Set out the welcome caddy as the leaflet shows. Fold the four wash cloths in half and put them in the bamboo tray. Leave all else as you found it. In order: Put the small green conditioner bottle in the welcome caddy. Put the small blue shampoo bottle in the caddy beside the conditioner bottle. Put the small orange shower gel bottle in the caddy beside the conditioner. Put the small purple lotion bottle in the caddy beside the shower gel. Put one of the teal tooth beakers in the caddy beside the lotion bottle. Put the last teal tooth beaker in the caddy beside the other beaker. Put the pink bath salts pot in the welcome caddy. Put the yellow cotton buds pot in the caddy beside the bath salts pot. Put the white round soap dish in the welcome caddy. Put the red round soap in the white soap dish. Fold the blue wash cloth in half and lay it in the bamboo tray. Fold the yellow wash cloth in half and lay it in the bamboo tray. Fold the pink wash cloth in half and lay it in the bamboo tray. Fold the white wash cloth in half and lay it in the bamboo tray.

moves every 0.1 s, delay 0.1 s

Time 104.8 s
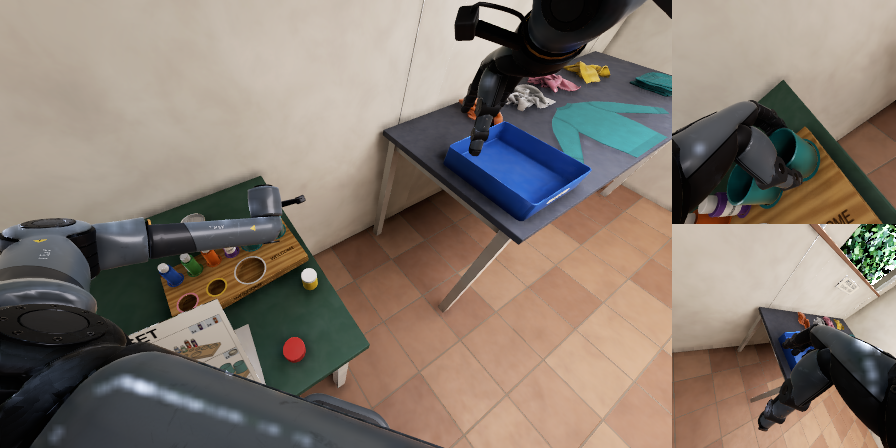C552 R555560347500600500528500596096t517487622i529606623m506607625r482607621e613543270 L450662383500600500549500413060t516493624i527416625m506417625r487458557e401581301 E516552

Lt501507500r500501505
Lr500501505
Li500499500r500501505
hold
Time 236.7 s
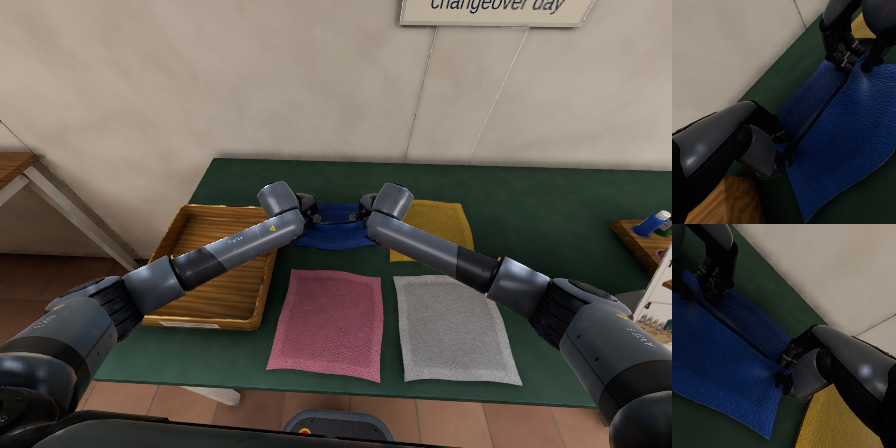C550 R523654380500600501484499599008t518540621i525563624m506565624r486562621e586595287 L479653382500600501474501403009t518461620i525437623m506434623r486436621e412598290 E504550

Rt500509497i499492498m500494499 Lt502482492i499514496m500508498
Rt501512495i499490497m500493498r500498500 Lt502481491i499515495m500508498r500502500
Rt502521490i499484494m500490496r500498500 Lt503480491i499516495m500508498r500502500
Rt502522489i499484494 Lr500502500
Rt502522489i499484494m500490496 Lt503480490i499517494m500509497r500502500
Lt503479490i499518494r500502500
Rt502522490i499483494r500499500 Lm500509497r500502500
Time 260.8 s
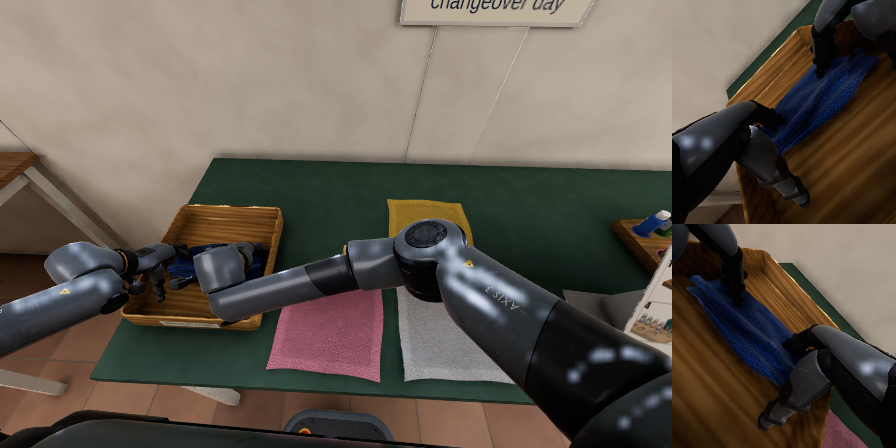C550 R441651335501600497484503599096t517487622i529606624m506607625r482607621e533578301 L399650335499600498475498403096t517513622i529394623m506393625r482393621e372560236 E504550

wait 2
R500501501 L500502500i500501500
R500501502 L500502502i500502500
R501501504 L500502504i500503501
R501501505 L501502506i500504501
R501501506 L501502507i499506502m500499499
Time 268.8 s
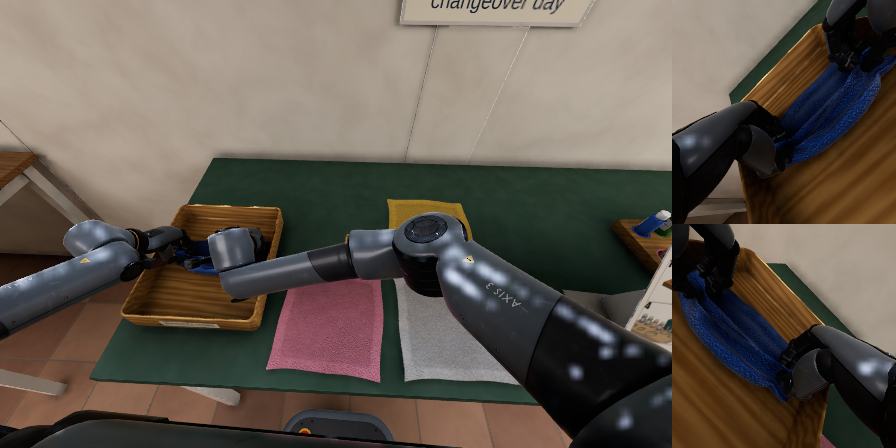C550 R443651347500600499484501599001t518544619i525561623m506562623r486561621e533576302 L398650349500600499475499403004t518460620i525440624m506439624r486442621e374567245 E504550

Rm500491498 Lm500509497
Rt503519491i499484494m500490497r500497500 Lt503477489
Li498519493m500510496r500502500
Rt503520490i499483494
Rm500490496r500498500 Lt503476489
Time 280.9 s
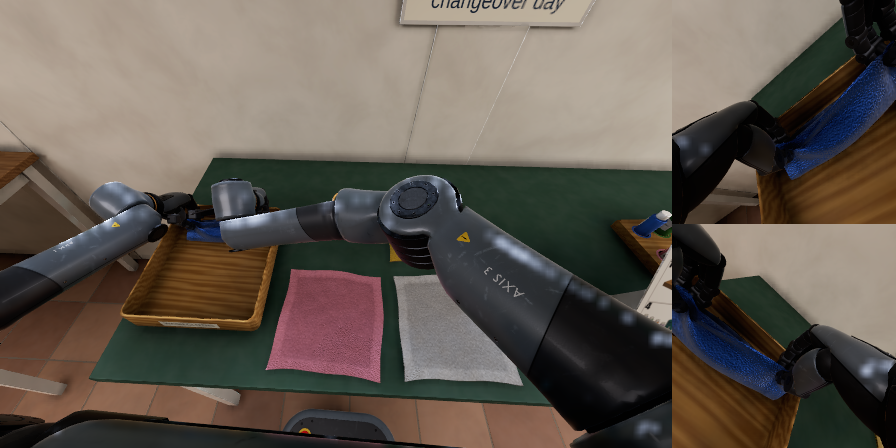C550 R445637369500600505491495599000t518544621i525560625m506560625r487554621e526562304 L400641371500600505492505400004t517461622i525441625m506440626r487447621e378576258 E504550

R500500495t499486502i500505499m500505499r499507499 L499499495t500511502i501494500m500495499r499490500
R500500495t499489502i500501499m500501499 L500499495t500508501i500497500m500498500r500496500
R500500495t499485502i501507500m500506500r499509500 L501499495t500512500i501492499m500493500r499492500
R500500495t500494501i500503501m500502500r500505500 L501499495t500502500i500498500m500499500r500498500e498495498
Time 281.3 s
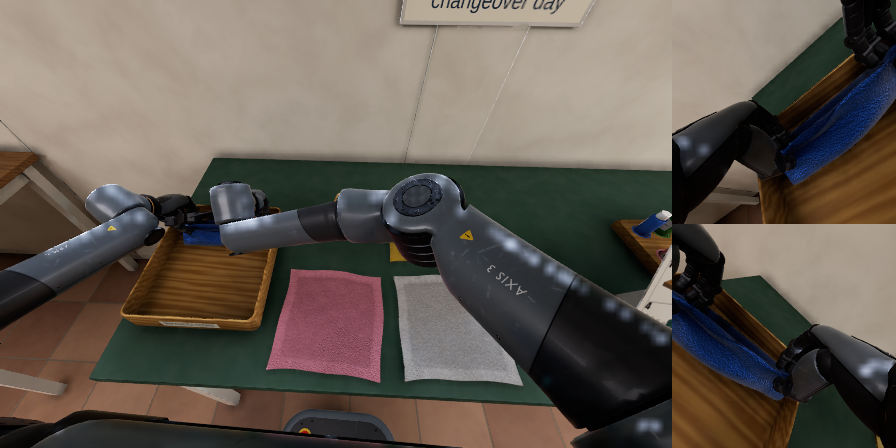C550 R445637367500600505491495599016t517530623i525563624m506563624r486563621e528562304 L400640369500600505492505400020t517473624i525436624m506436625r486436621e377575256 E504550

R500499495t500492500i501507500m500507500r499508500 L500499495t500504500i501494500m500494500r499494500e498495498
R500499495t500499500i500502500m500502500r500502500 L499499495t500501500i500497500m500497500r500497500e498495497
R500500495t500495500i501506500m500507500r499506500 L500499495t500507500i501492500m500491500r499491500
R500500495t500498500i500502500m500502500r500502500 L500499495t500502500i500499500m500498500r500498500
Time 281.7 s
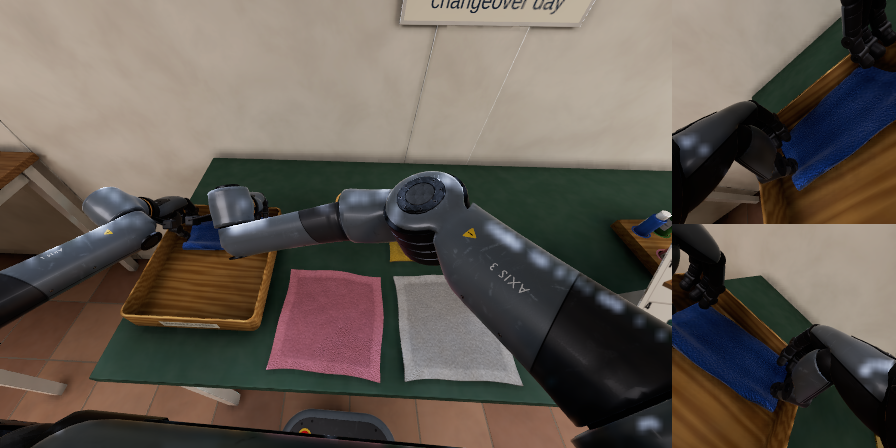C550 R445637365500600505491495599028t517524624i526569625m506569624r485569621e529562305 L400640367500600505492505400031t517477624i526429624m506430624r485430621e376573255 E504550

R500500495t500493500i501507500m500507500r499507500 L500499495t500506500i500495500m500494500r499494500
R500500495t500498500i500501500m500501500r500502500 L500499496t500502500i500498500m500498500r500498500
R500500496t500494500i501506500m500506500r499506500 L500499495t500507500i501493500m500493500r499493500
R500500495t500498500i500502500m500502500r500502500 L500500495t500502500i500498500m500499500r500499500
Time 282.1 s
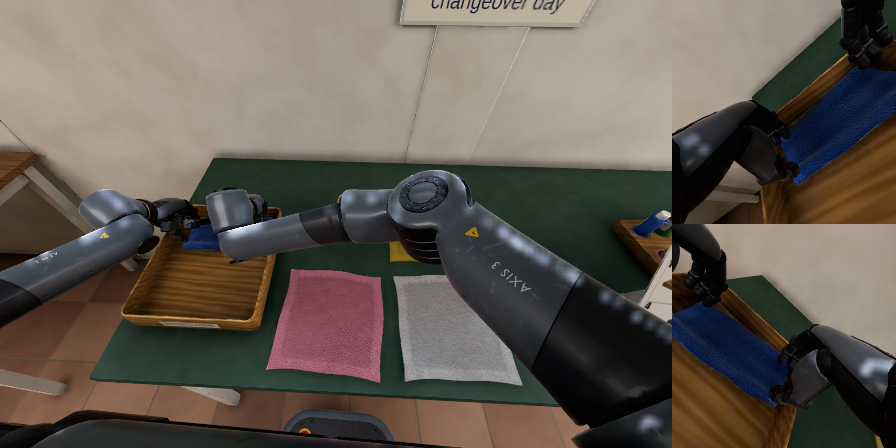C550 R445637363500600505491495599037t517520624i526573625m506573625r485574621e529561305 L400640365500600505492505400039t517481624i526426625m506425625r485425621e376572254 E504550

R500500495t500493500i501507500m500507500r499507500 L500499495t500506500i501494500m500494500r499494500
R500500495t500498500i500501500m500501500r500501500 L500499495t500502500i500498500m500499500r500498500
R500499495t500494500i501506500m500506500r499506500 L500499495t500507500i501493500m500493500r499493500
R500499495t500498500i500502500m500502500r500501500e501496501 L500499495t500502500i500499500m500498500r500499500
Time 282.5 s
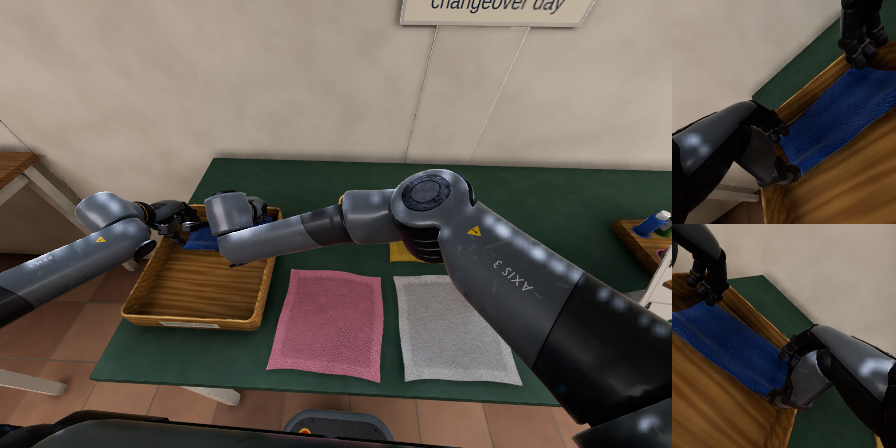C550 R445637361500600505491495599047t516515624i526578625m506578625r485579621e530561305 L400640363500600505492505400049t517486624i527420625m506420625r484420621e375570252 E504550

R500500495t500493500i501507500m500507500r499507500e500496501 L500499495t500507500i501494500m500494500r499494500
R500500495t500498500i500501500m500501500r500502500 L500499495t500502500i500498500m500498500r500498500
R500500495t500494500i501506500m500506500r499506500 L500499496t500507500i501493500m500493500r499493500
R500500496t500490500i501510500m500510500r499510500 L500499496t500511500i501490500m500489500r499490500
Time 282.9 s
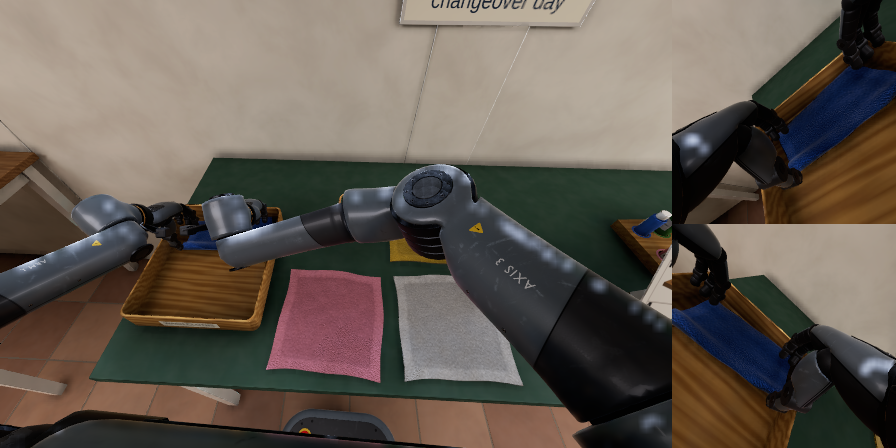C550 R445637359500600505491495599057t516510624i527583625m506583625r484584621e530560306 L400639361500600506492505400059t517491624i527415625m506415625r484415621e375569250 E504550

Rt500487500i501512500m500513500r499512500 Lt500511500i501489500m500489500r499489500
hold
hold
hold
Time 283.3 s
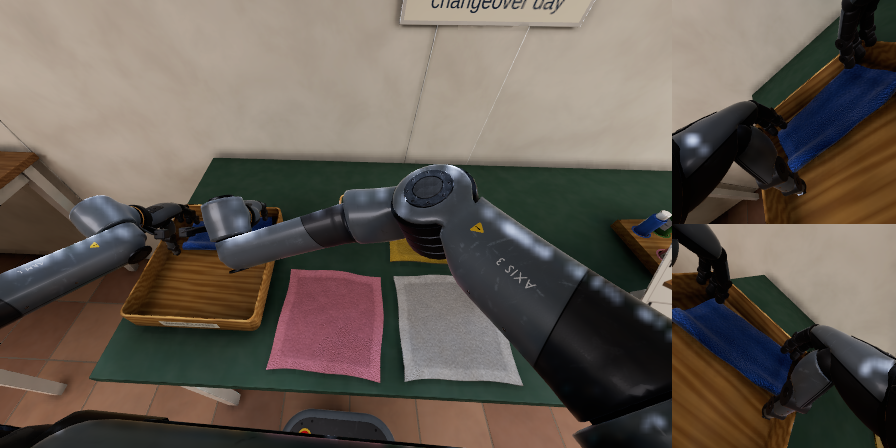C550 R445637358500600505491495599083t516497624i528596625m506597625r483596621e530560306 L400639360500600505492505400083t516503624i528404625m506404625r483404621e374568249 E504550

R502495500 L502495500
R504491500 L503490500499500500500t500501500
R506488500t501504501i500498501m500499500 L504487500499501500500t501500500i500501500
R507487501499499500500t501501500i500499500r500499500 L506487501t500501500r500501500
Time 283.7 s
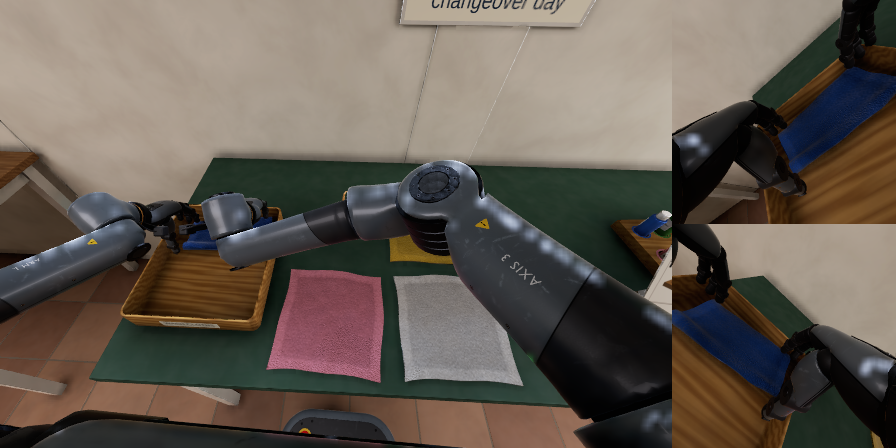C550 R446635358500600505491495599083t516497624i528596625m506597625r483596621e532559307 L400636360500600505492505400083t516503624i528404625m506404625r483403621e374567250 E504550

R509487502t500503500i500498500 L508487501499502500500t500496501i500503501m500501500
R512488502499500500500t500499499i500500499m500499500 L510486502t500499500i500501500
R516489503t500502500i500499500m500498500 L514486503499501500500t500497500i500502500
R520490503t500506501i500497501m500497500r500499500e520488505 L518488503499501500500t500493501i500504500m500502500r500501500
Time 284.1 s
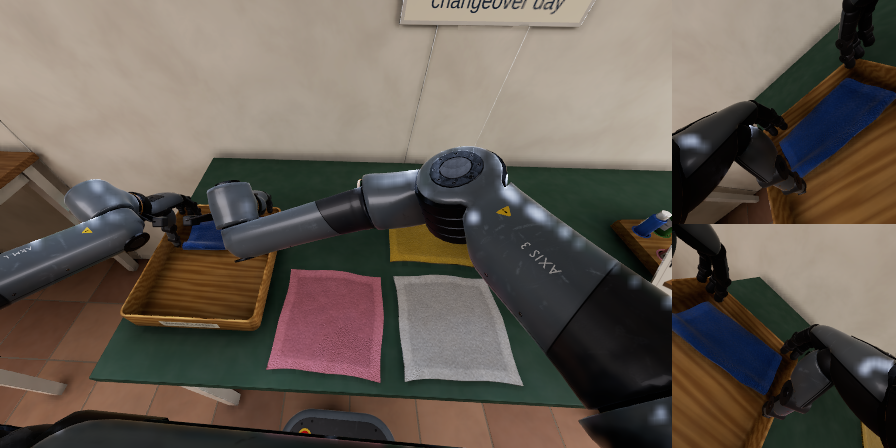C550 R451629359500600504491496599079t517499624i528594625m506595625r483595621e539555309 L405630361500600503489503401080t517501624i528406625m506404625r483404621e374563251 E504550

R525493504499500500500t500499500i500501500m500499500 L523491504t500501500i500499500m500501500
R529495505499501500500t500498500i500501500 L528495505500501500500t500497500i500502500m500502500r500501500
R533497506t500497499 L534497506t500503499i500498500m500501500
R537498506t500500499r500499500e532494503 L537497507500501500500t500501500i500501500r500501500
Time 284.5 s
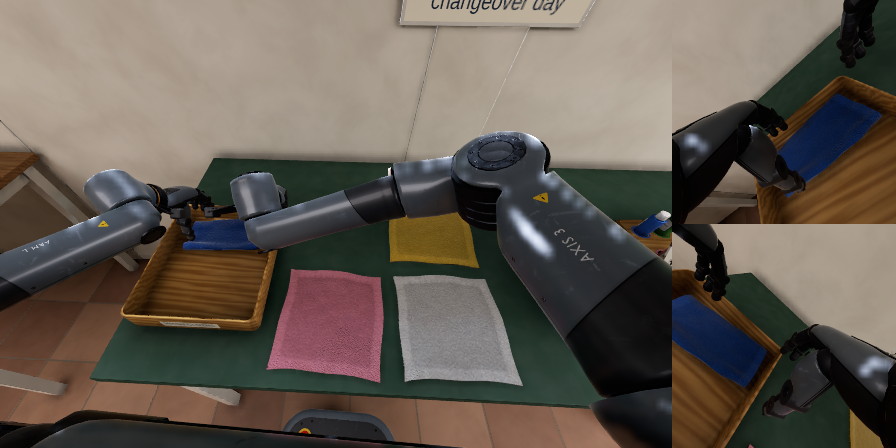C550 R461627361499600503492497600078t517499624i528594625m506594625r483595621e547552311 L414628363500600503488503401075t517498624i528408625m506406625r483405621e375566254 E504550

R540499506t500503500i500499500m500499500e534491501 L540497507t500494500i500504500m500503500
R540498507499501500500t500501500r500499500e533491499 L540497507500501500500t500500499i500499500m500501500r500502500
R539498507r500499500 L540497507500502500500t500495500i500502500m500502500
R539498506i500499500m500499500r500499500 L539497507t500502500i500499500m500500499
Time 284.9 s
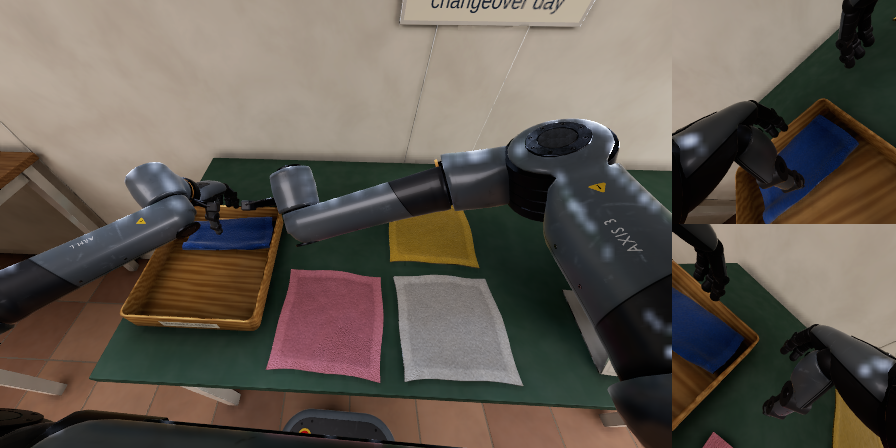C550 R478626363499600503493497600076t517501624i528593625m506593625r483594621e561549311 L431626366500600503487503401072t517497624i528408625m506408625r483406621e378575262 E504550

R539498506t500504500r500499500 L539497508499501500500t500502500m500499500
R540498507500501500500t500501500m500499500r500498500e531493492 L540497508m500500501r500501500
R540499507499501500500t500503500i500499500m500499500e529492491 L541497507500501500500m500500501e518513525
R540498507t500499500m500499500e527494490 L540498507t500500499m500501500r500501500
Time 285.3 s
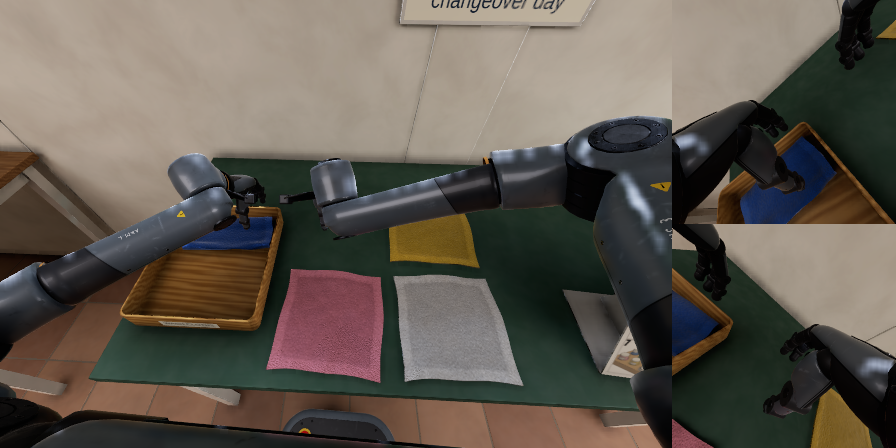C550 R495625366499600503493497600073t517503624i528593625m506592625r483592621e575546308 L448625369500600502485502401074t517498624i528409625m506408625r483407621e386582272 E504550

R540499506i500499500e529494488 L540498507500501500500t500497500i500501500
R541502505500501500500t500499500i500499500m500499500e528495487 L540501506t500499500r500501500
R541503504 L540502505500501500500m500501500
R540504504500501499500i500499500r500499500 L540504504
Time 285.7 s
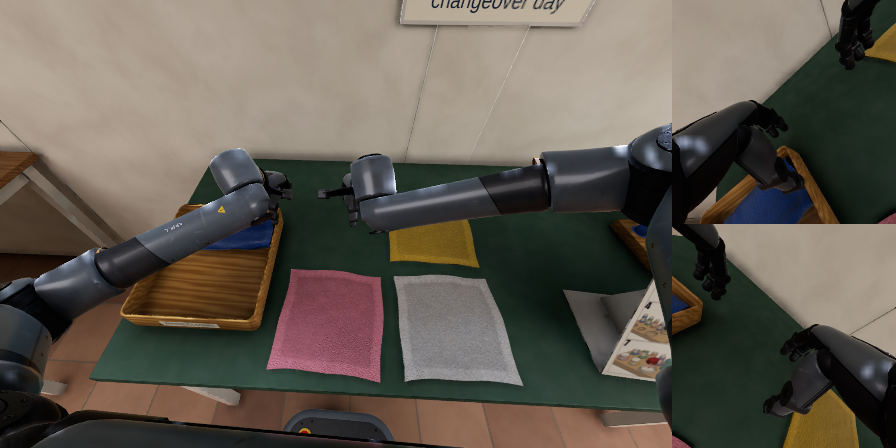C550 R512625369499600502494498600072t517502624i528591625m506592625r483592621e588544303 L466625372500600501484501401072t517497624i528409625m506408625r483408621e395588283 E504550

R539506503t500504500i500499500m500499500 L540505504
R539506504t500501500 L539505504r500501500
R539505504500501500500e520497485 L539505504500501499500t500496500m500501500
R539505503e518495485 L540506504t500499500
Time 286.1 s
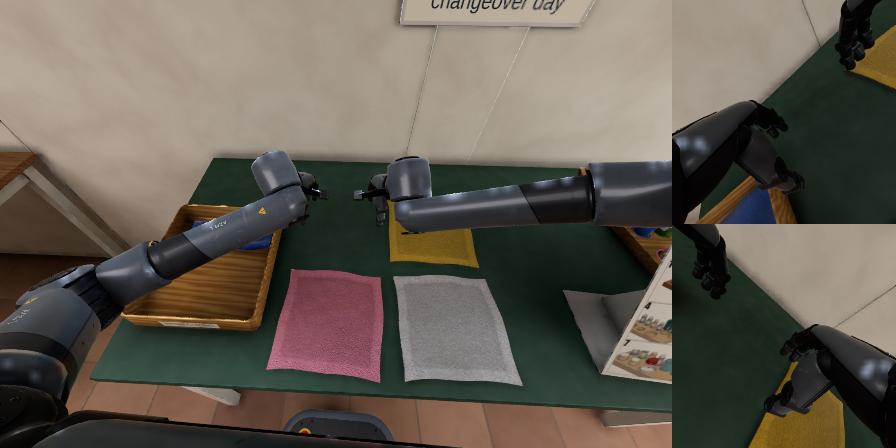C550 R529628370500600502495498600070t517504624i528591625m506591625r483591621e598544297 L483627374500600501484501401072t517497624i528409625m506409625r483409621e407592291 E504550

R540505503 L540506503t500497500i500501500
R540506503i500501500r500499500 L540506503t500501500
R541506504500501500500i500499500 L540505504
R541506503m500499500 L540505504r500501500
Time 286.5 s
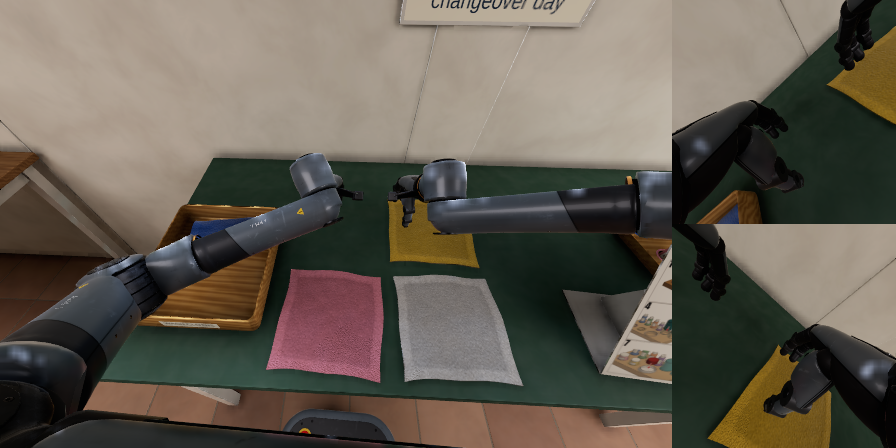C550 R546630371500600502496498600070t517504624i528591625m506591625r484590621e606543290 L500630375501600501483501401069t517495624i527410625m506410625r483409621e420594297 E504550

R540506503t500504500e512496486 L540505504501501500500e532497513
R539506503500501500500t500501500 L539506503
R538505504 L539506503t500496500m500501500
R539506503i500499500r500499500 L539506504t500499500
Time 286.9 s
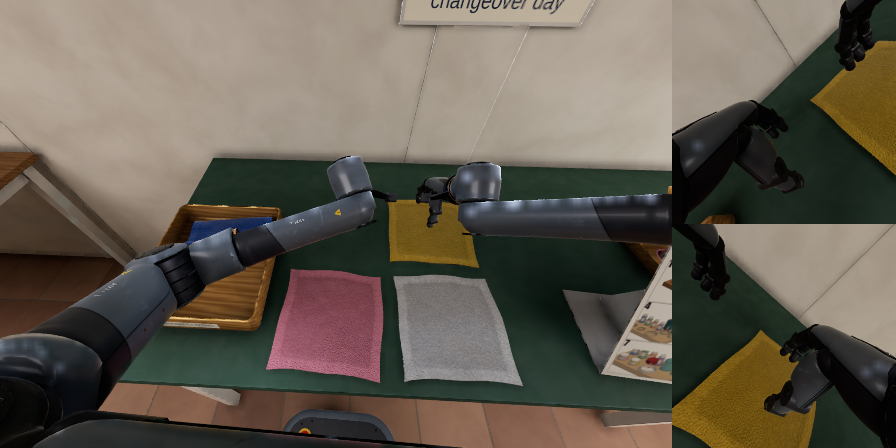C550 R566633373500600502497498600068t517505624i527590625m506590625r484590621e613542282 L519633377500600501482501402069t517495624i527410625m506410625r484410621e438594303 E504550

R539506503t500499500 L539505504t500498500
R539505504500501500500 L538505503t500502500i500501500
R535505503 L535505503500501500500
R530505502 L531505503t500501500r500501500
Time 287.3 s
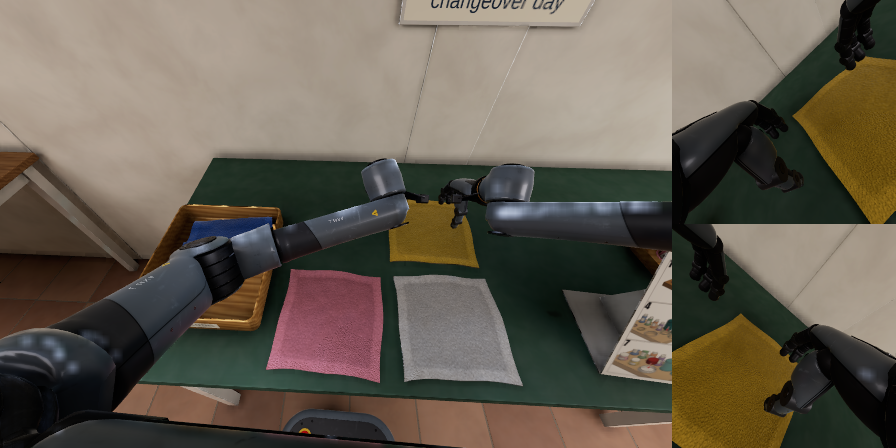C550 R580635374500600502498498600068t517505624i527589625m506590625r484589621e615542279 L534635379500600501482501402068t517495624i527411625m506411625r484410621e450592305 E504550

R524507502m500499500e500499500 L525506502
R520509502 L521508502
R515511502 L515511502
R511513500 L511512501
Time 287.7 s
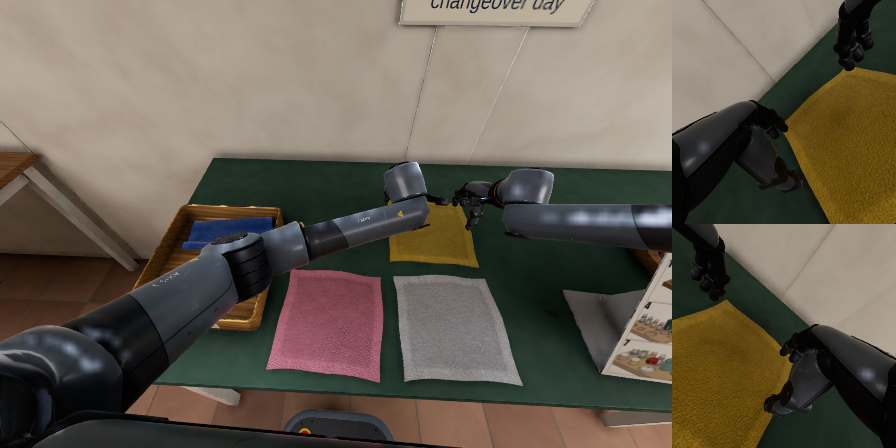C550 R590639375499600502498498600068t517505624i527589625m506589625r484589621e616542278 L545638380500600501481501402068t517495624i527411625m506411625r484411621e462589305 E504550

R506513500500501500500 L507512501
R503512500 L505511500
R502511500 L503511500
R502510500 L501510500
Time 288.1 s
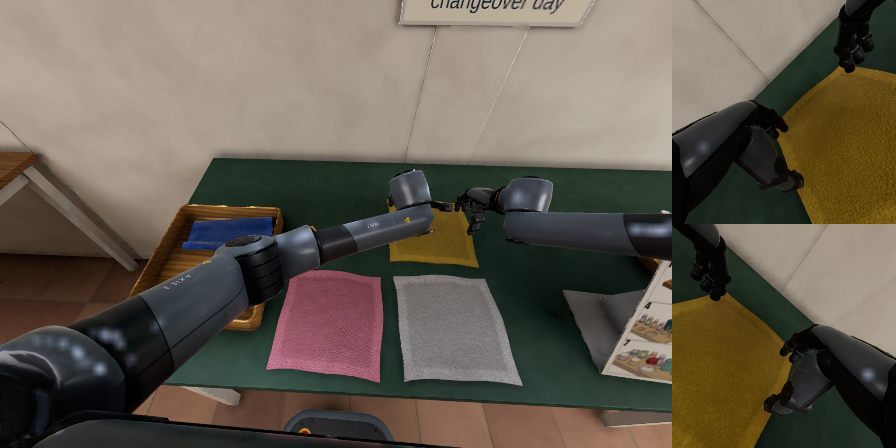C550 R593644375499600501499499600068t517505624i527589625m506589625r484589621e616546278 L548643380500600501481501402068t517495624i527411625m506411625r484411621e468589303 E504550

R501506500 L500506500
hold
hold
R499499500
hold
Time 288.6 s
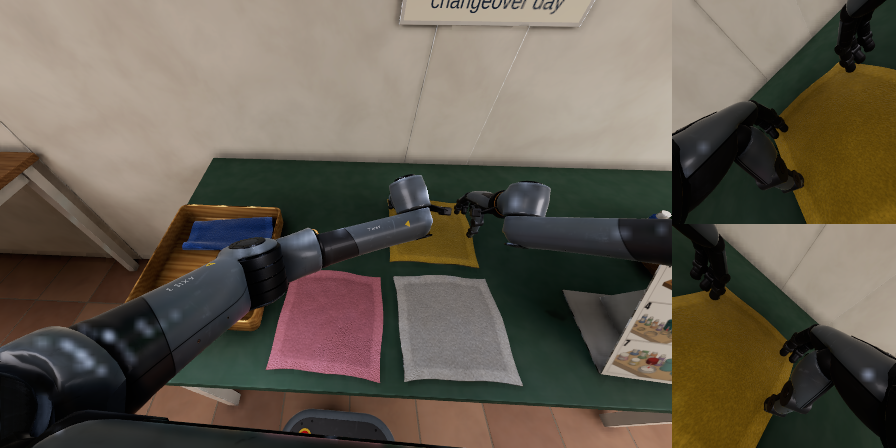C550 R593647375499600501499499600068t517505624i527589625m506589625r484589621e616548279 L548646380500600501481501402068t517495624i527411625m506411625r484411621e469589302 E504550

hold
hold
hold
R499499500
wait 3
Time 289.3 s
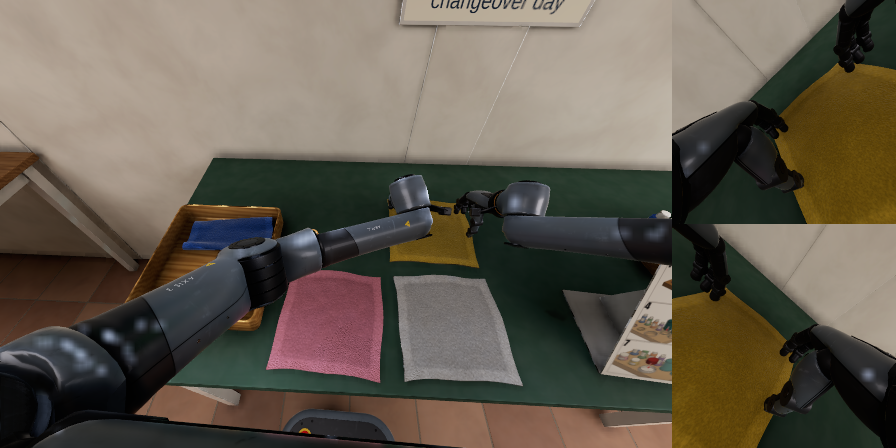C550 R593646375500600501499499600068t517505624i527589625m506589625r484589621e616548279 L548646380500600501481501402068t517495624i527411625m506411625r484411621e469589302 E504550

R500504500 L500504500
R500508500500500499500 L501508500e501498500
R500509500 L501509499e500498501
R501508500 L500508500e500498501
R500508500 L499508499e500498501
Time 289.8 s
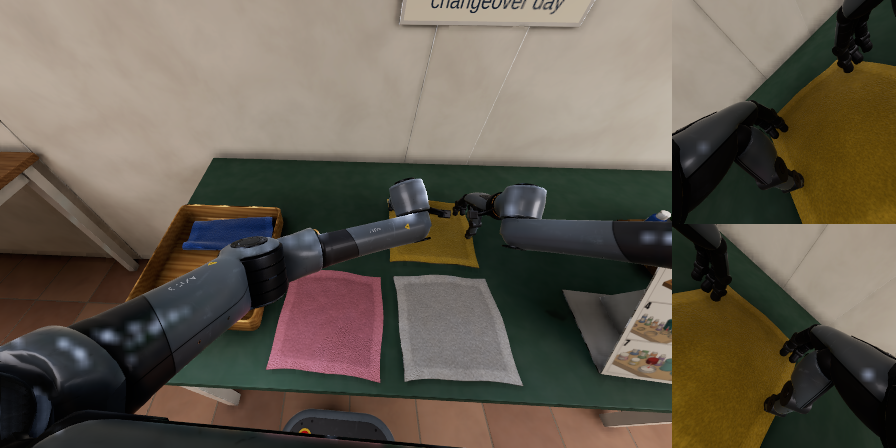C550 R593649375500600501499499600068t517505624i527589625m506589625r484589621e615551279 L548649380500600501481501402068t517495624i527411625m506411625r484411621e469589303 E504550

R500507500 L500507499e500498501
R500506499 L500507500e500498501
R500505500 L500506500e500497501
R500505500 L500504500e500497502
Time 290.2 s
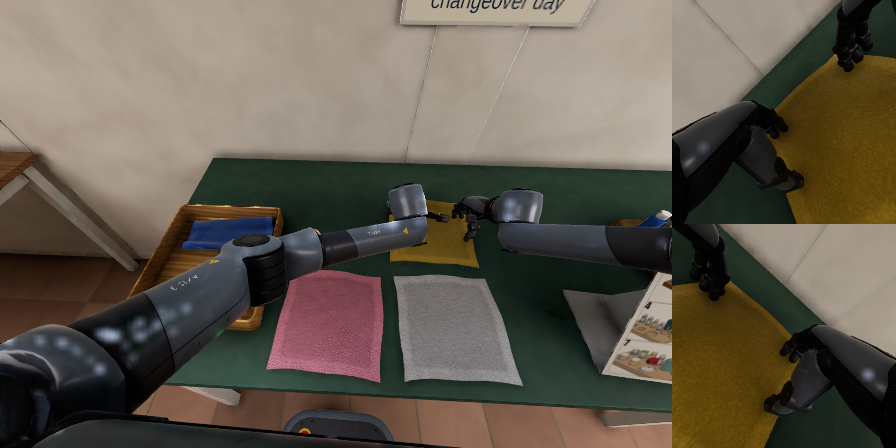C550 R593652375500600501499499600068t517505624i527589625m506589625r484589621e615553279 L548651380500600501481501402068t517495624i527411625m506411625r484411621e469588303 E504550

R500504500 L500503500t500497500m500501500r500504500e500497502
L500504499t500493500i500502500m500502500r500505500
R500501500 Lt501490500i500504500m500503500
R500502500 Lt501491500
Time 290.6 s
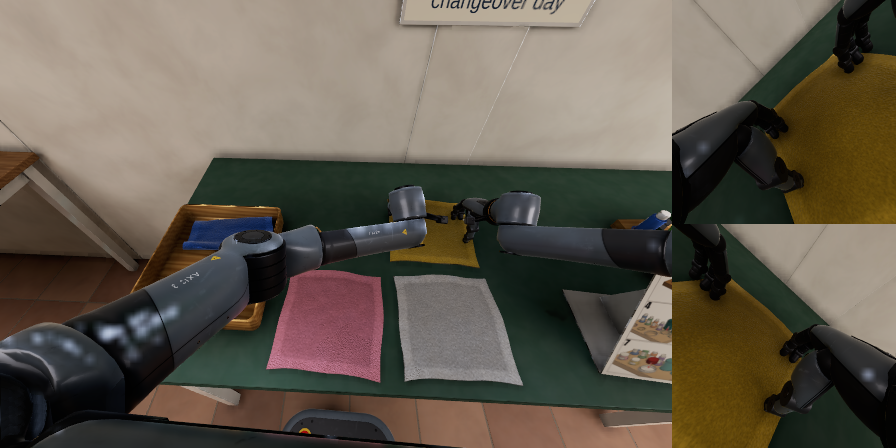C550 R593653376500600502499498600068t517505624i527589625m506589625r484589621e615554280 L548652380501600502481502402067t516495624i527411625m506411625r484415621e470587304 E504550

Lt501494500i500503500r500502500
Lr500502500
Lt500497500i500502500r500502500
Lt500498500i500501500
Lt500499500
R501502501
R501503501 L499503500
hold
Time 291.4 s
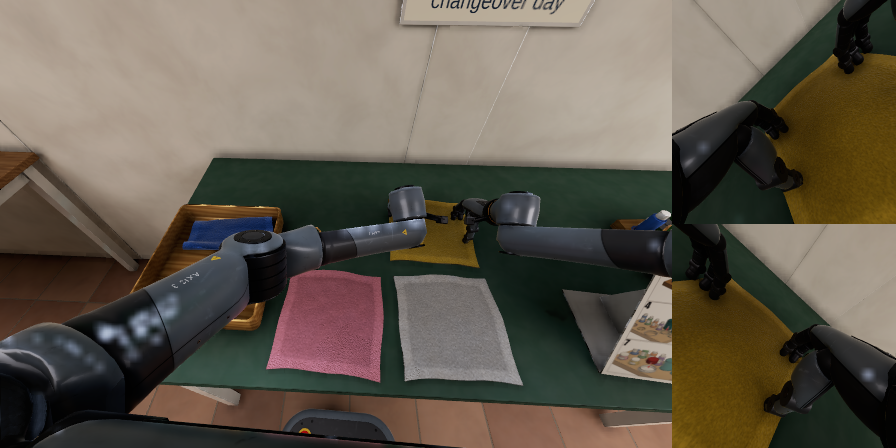C550 R593654376500600501499499600068t517504624i527589625m506589625r484589621e615554280 L548652380501600502481502402064t517493624i527412625m506412625r484418621e470587304 E504550

R500503500 Lt500499500
Rt500501500
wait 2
Rt500502500i500498500m500498500r500498500
Rt500507500i500497500r501494500 Lt501500500m500501500r500499500
Rt501516500i499492500m500495500 Lr500497500
Rt501523499i499489500m500493500 Lr500495500
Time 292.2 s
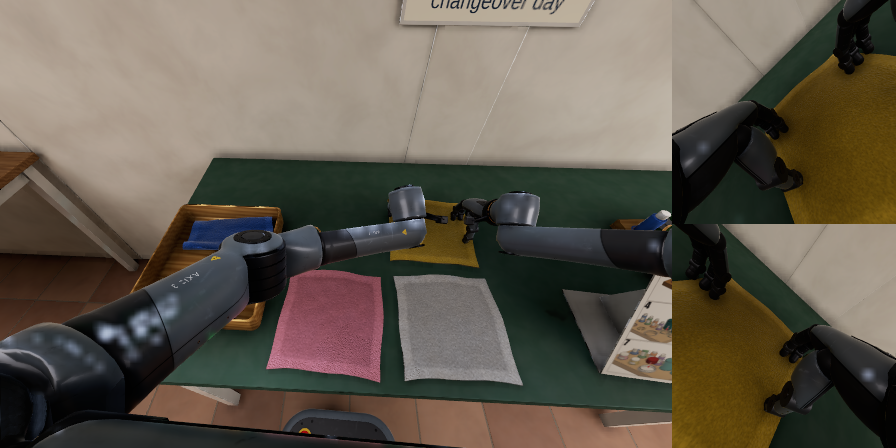C550 R593654376500600501499499600066t517505624i527587625m506588625r484585621e615554280 L548652380501600502481502402064t517493623i527412625m506412625r484417621e470587304 E504550

Rt502527497i499487499m500491499r500497500 Lt500498500i500503500m500503500r500498500
Ri499489499m500491499r500495500 Lt500494500m500502500r500503500
Rt501512498i499491499m500491499r501490500 Lt501486500i499507500m500504500
Rt500502500m500492500r501489500 Lt501479498i499511500m500506499
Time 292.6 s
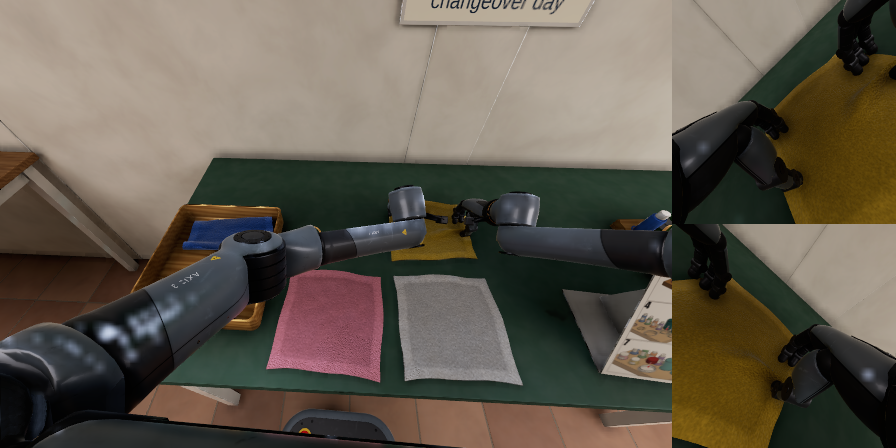C550 R593654376500600501499499600031t518529622i526574624m506579624r484580621e615554280 L548652380501600502481502402063t517492623i527413625m506413625r484416621e470587304 E504550

Rt499497501i500497500r501491500 Lm500506499r500502500
Rt499496501m500496500r501494500 Lt501488498m500507499r500505500
Rm500496500r500496500 Lt500496500i500505499m500507500r501507500
Rt499496501r500497500 Lt500500501r501507500
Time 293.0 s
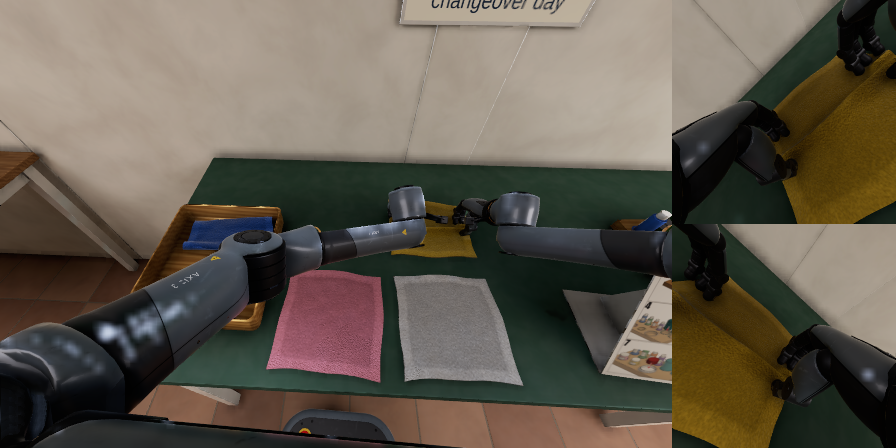C550 R593654376500600502499498600027t518529622i526571624m506574624r485569621e615555280 L548652380501600502481502402040t517476622i526421625m506418624r485421621e469587304 E504550

R501502498t499494501i500502500m500499500r500501500 L500502499t500502501i500502500m500503501r500503500
Rt499489501i501507500m500504500r499508500 Lt500507501i500498500m500499500r500497500
Rt499484501i501511500m500509500r499512500 L500503499t500513501i501494501m500497500r499493500
Rt499484501i501510501m500509500r499512500 Lt499514501r499493500
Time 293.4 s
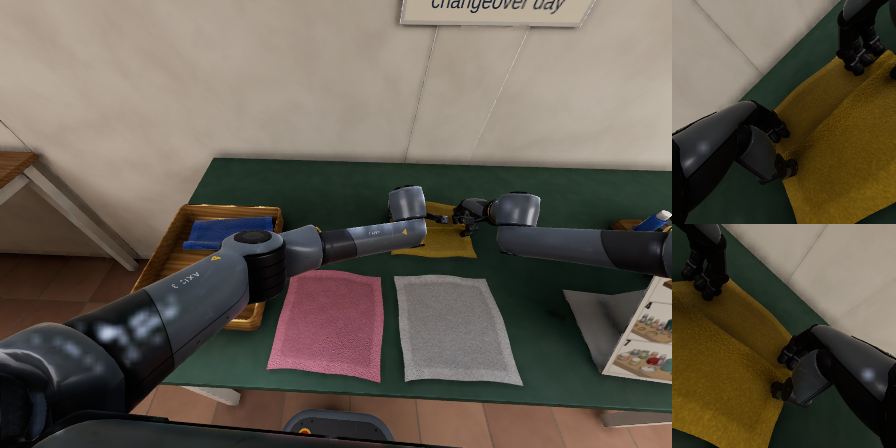C550 R593654375500600502499498600037t517523623i526576624m506576624r485575621e615554280 L548652380501600502481502402041t517478623i526422625m506420624r485422621e470587304 E504550

Rt500485501i501508501m500509501r499508500 Lt499514500i501494500m500496500
R501503500t500487500i501506500m500506500 Lt499513500i501495500
Rt500488500m500504500 Lt500512500i500495500
R500503500t499489500 L499503500t500510500m500498501
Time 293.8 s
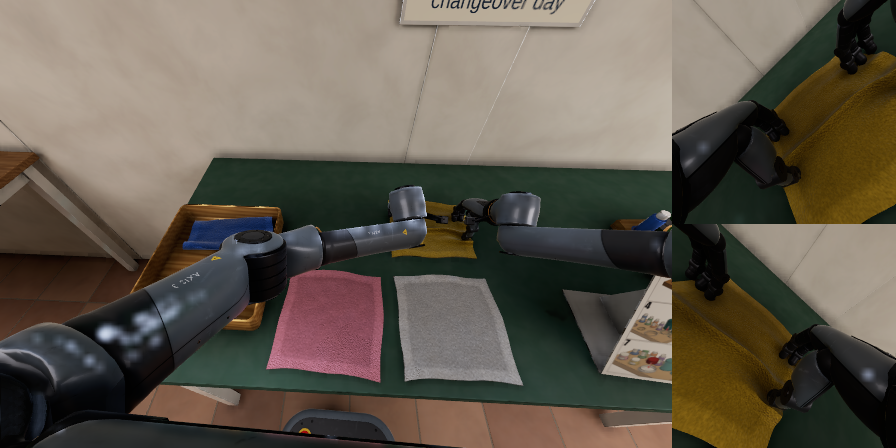C550 R594654376500600502499498600055t517512623i527584625m506584624r484583621e615554280 L548652380501600502481502402054t517488623i527418625m506417624r484417621e470587304 E504550

Lm500498501
Rt499492500
Rt500499500i500499500r500498500 Lt500503500i500498500m500500501r500501500
Rt500513499i499493500m500497500r500496500 Lt500495500i500502500m500501500r500505500
Rt501526496i499486499m500493499 Lt501483499i499508499m500504499
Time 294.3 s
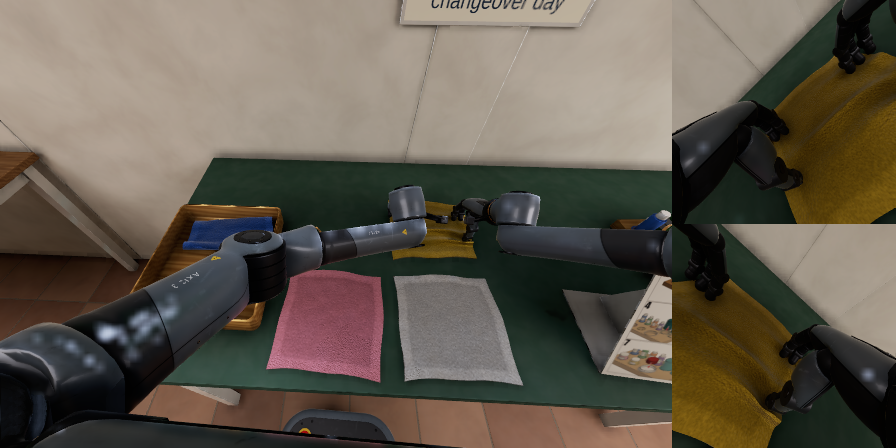C550 R593654376500600502499499600060t517509624i527585624m506585624r484583621e615554280 L548652380501600502481502402059t517492623i527417625m506417625r484418621e470587304 E504550

Rt502535493i499482498m500490499 Lt501474497i499513499m500507499
Ri499485498m500489499r500495500 Lt502473495i499514498m500509498r500503500
Rt501511498m500490499r501491500 Li499511498m500510499r501506500
Rt500497502i500497500m500492500r501490500 Lt500494499i499507499m500509499r501509500
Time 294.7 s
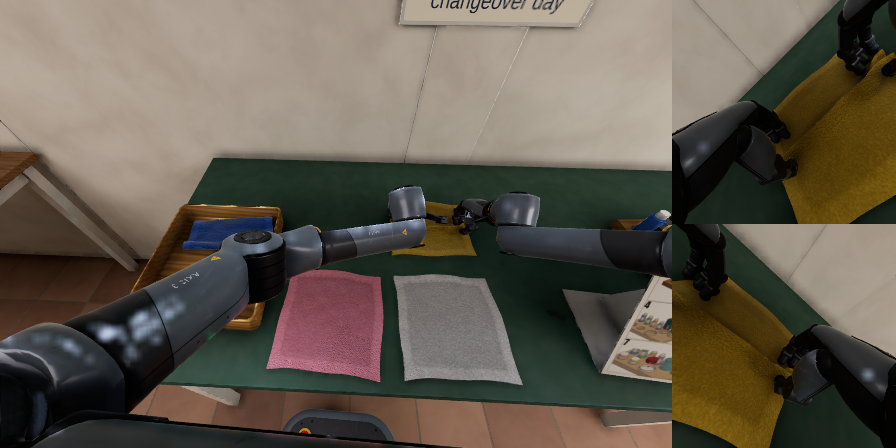C550 R593654376500600502499498600014t519541618i525567623m506576624r485577621e615555280 L548652380501600501481502402025t518468621i526429624m506423623r485423621e470587304 E504550

Rt499492503r501492500 Lt499503502i500503500m500506500r501508500
Rt499492503i500500501r500495500 Lt499507503i500501501r501506500
Rt499493502i500502501m500499500r500499500 Lt499507502i500499501m500502501r500501500
Rt499489502i501506501m500502500r500505500 Lt499511502i500495501m500498501r500495500
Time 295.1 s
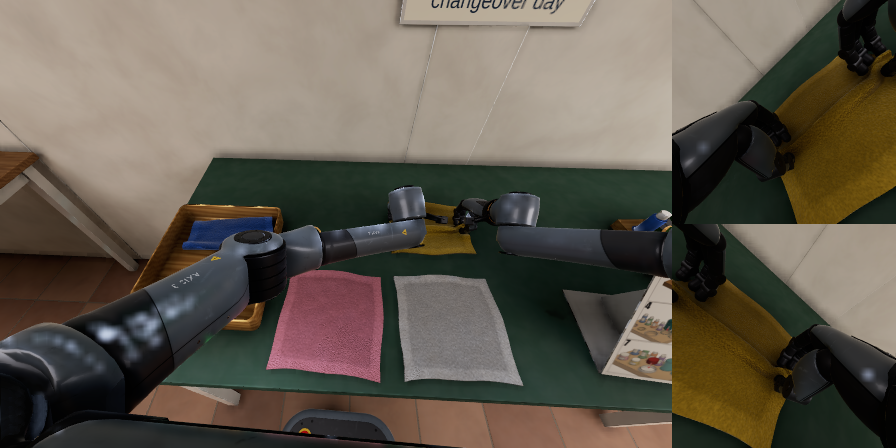C550 R593654376500600502499498600017t518535621i525566623m506571624r486567621e615555280 L548652380501600502481502402021t518467621i525432624m506428624r486432621e470587304 E504550

Rt499484502i501509501m500505500r499509500 Lt499514502i501492501m500496501r499491500
Rt499484502i501510501m500506501r499509500 Lt500513501i501491500m500495500r499492499
Rt500485502i501508501m500506501 Lt500512501i501492500m500495500
Rt500487501i501506500 Lt500510500i501493500m500495500r500498500
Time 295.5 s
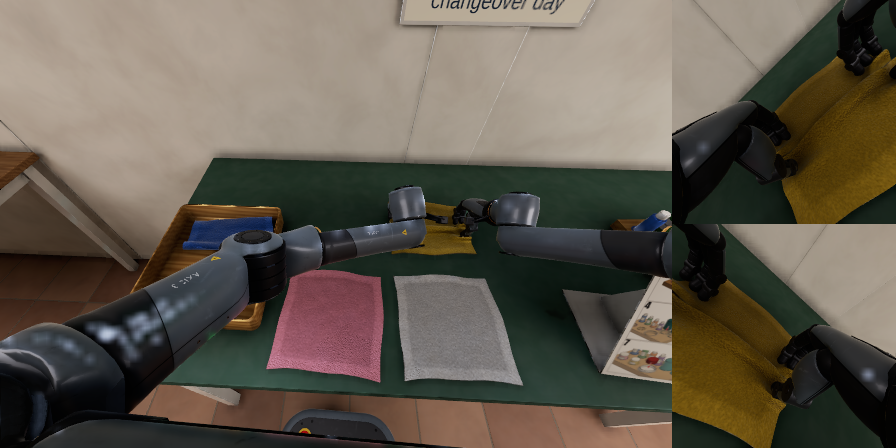C550 R593654376500600502499498600036t517523623i526575625m506576624r485576621e615554280 L548652380501600502481502402037t517479623i526426624m506425624r485424621e470587304 E504550

Rt500489500i500504500m500503500 Lt500509501
Rt499490500i500503500 Lt499508501m500497501
Lt499507501m500497501
Rt499500500i500498500m500498500r500498500 Lt499501501i500502501m500501501r500502500
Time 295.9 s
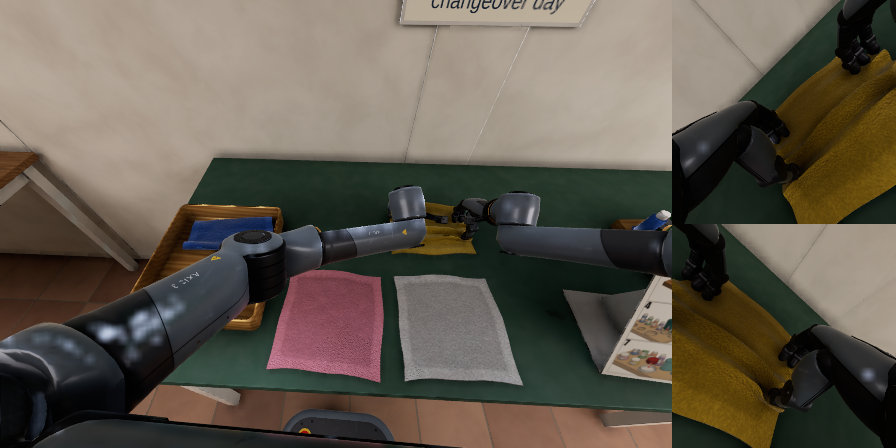C550 R593654376500600502499498600047t517515623i526579625m506578624r485577621e615554280 L548652380501600502481502402045t517484624i526421624m506422624r485423621e470587304 E504550

Rt500508500i500496500r500495500 Lt500494499i500503500m500501500r500504500
Rt501519497i499490499m500495499 Lt501484497i499508499m500504499r500504500
Rt502530493i499485497m500492498 Lt501477495i499512498m500507498r500504500
Ri499486497m500492498r500497500 Lt501482496
